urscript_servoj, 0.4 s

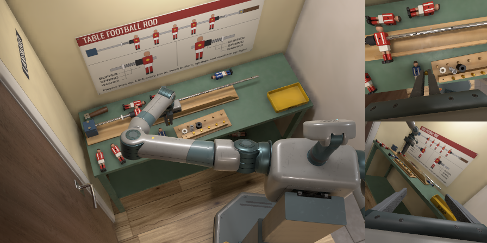R joints -36 24 -5 134 -92 35 -101, 344 -101 114, 60 79 -12, 73 -48 48, 128. L joints 54 93 -76 113 83 -69 46, 383 583 107, 0 -1 -100, 42 -91 1, 12. Torso joints 822. Base. Camera -482 414 1791, 46 5 -89, 10 -100 -1
servoj([-0.6214, 0.4254, -0.0863, 2.3385, -1.6082, 0.6033, -1.7594]) # right
rq_move(0) # right
servoj([0.9351, 1.6310, -1.3209, 1.9779, 1.4540, -1.2010, 0.8063]) # left
rq_move(232) # left
set_torso([0.822])
set_base([0.000, 0.000, 0.0000])

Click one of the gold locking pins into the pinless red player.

servoj([-0.6212, 0.4254, -0.0864, 2.3386, -1.6091, 0.6034, -1.7585]) # right
servoj([0.9734, 1.5717, -1.2274, 1.5554, 1.5721, -1.3149, 0.4180]) # left
rq_move(254) # left
